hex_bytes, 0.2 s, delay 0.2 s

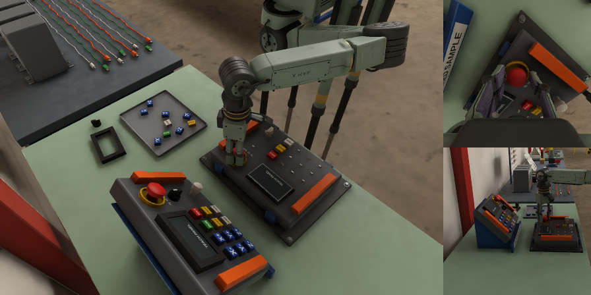R 21 631 505, 0 100 0, 23 0 97, 46. Base. Camera 716, -3 77 63, 100 3 0

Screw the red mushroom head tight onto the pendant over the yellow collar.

8038008067FE7FF7E4FF3800800800
